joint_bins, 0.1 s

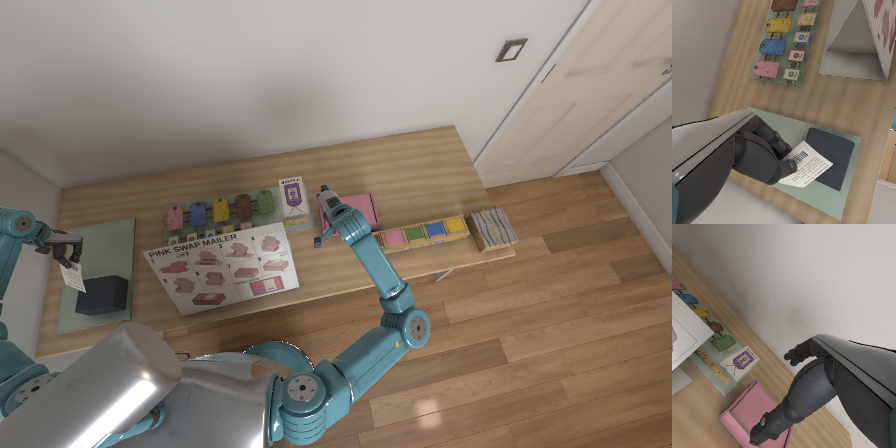R joints 52 53 -29 110 59 -75 17, 534 -280 315, 16 6 -99, 93 34 17, 96, tips 15 -12 123, 21 106 124, 4 106 125. L joints 52 66 -36 85 71 -103 -11, 400 495 224, -57 22 -79, -74 26 61, 0, tips 15 -38 124, 21 -49 125, 5 -50 124. Torso joints 388. Base. Camera 118 -287 1151, 41 -2 -91, 0 -100 2

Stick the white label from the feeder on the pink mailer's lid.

128 128 128 128 128 128 128 255 128 128 128 128 128 128 128 128 128 131 125 126 127 126 126 115 0 128 128 128 128 128 128 128 128 128 128 128 128 128
